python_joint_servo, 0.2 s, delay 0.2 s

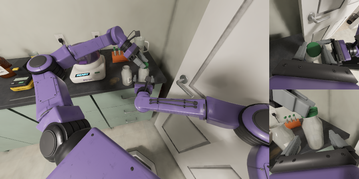R joints 108 -9 68 97 -8 82 91, 508 227 965, 87 46 -14, 47 -88 0, 94. L joints -53 112 -117 93 123 79 -82, 541 248 1046, 19 -76 -62, -97 -25 0, 47. Torso joints 644. Camera 116 42 1357, 55 35 -76, 54 -84 0
right.servo_j([1.880, -0.152, 1.181, 1.692, -0.146, 1.426, 1.594])
right.gripper.move(0.094)
left.servo_j([-0.931, 1.952, -2.034, 1.624, 2.153, 1.387, -1.427])
left.gripper.move(0.047)
torso.move(0.644)

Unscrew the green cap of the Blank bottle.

right.servo_j([1.804, -0.197, 1.184, 1.507, -0.131, 1.289, 1.594])
left.servo_j([-0.933, 1.950, -2.033, 1.624, 2.154, 1.391, -1.435])
left.gripper.move(0.037)
